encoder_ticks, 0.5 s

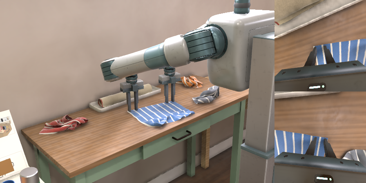R joints 87 24 -120 92 85 -59 83, 606 -133 876, 0 0 -100, -23 -97 0, 31. L joints 70 22 -90 78 73 -79 44, 664 111 876, 1 0 -100, -23 -97 0, 31. Torso joints 839. Base. Camera -717 1181 1622, 73 -59 -34, -64 -77 -4
3033,2327,685,3094,3014,1380,2994,31,2842,2300,1024,2935,2873,1153,2553,31,839,0,0,2048

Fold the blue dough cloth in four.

3024,2318,687,3079,3016,1381,2989,18,2836,2292,1023,2923,2870,1158,2550,19,839,0,0,2048
